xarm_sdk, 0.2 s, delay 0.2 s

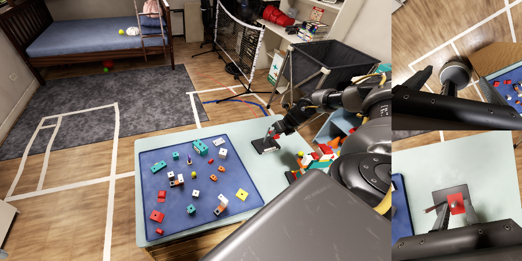R 413 -735 107, 32 -10 -94, -28 -96 1, 33. L 399 320 300, 0 -1 -100, 48 -88 1, 110. Base. Camera 117 -45 778, 58 -39 -72, -56 -83 0
right.set_servo_cartesian([412.8, -734.5, 106.8, 179.5, -19.7, -16.0])
right.set_gripper_position(256)
left.set_servo_cartesian([398.7, 319.8, 299.7, 179.6, 0.2, 28.4])
left.set_gripper_position(850)
base.move(0.0, 0.0, 0.0)

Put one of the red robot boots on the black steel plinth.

right.set_servo_cartesian([413.7, -734.0, 49.6, 180.0, -20.0, -16.2])
right.set_gripper_position(8)
left.set_servo_cartesian([399.1, 320.1, 299.2, 179.6, 0.2, 28.4])
